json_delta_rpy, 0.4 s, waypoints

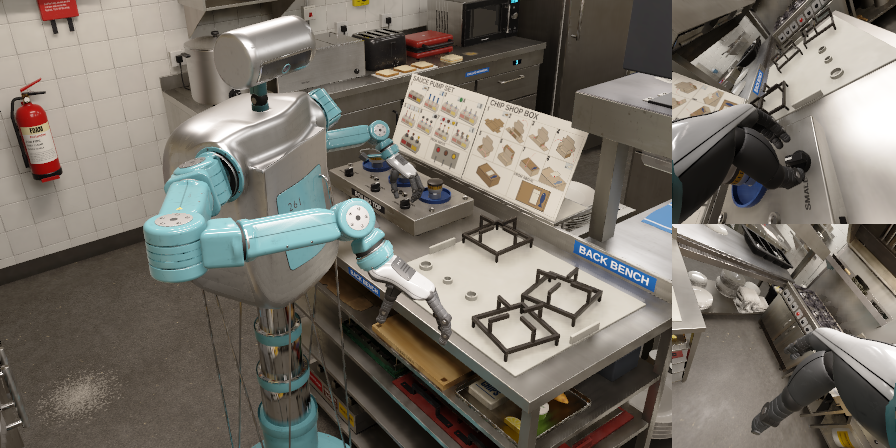R 491 -283 319, 0 0 -100, 100 0 0, 96, tips 15 -12 123, 21 106 124, 4 106 125. L 127 592 111, 4 -1 -100, -99 13 -4, 44, tips 15 -16 124, 21 -75 125, 4 -75 125. Base. Camera 817 -1127 1006, -43 77 -47, 89 46 -5

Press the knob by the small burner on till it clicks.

{"right": {"position": {"x": 0.0, "y": 0.2, "z": 0.1}}, "left": {"position": {"x": 25.9, "y": -2.1, "z": 4.4}, "rotation": {"roll": 0.6, "pitch": 2.3, "yaw": 0.0}, "grip": 0.45, "thumb": {"thumb_x": 0.0, "thumb_y": -1.8, "thumb_z": -0.2}, "index": {"index_x": 0.0, "index_y": -0.1, "index_z": 0.0}, "middle": {"middle_x": 0.0, "middle_y": -0.1, "middle_z": 0.0}}, "base": {"forward": 0.1, "left": -0.1, "turn_left": 0.0}}
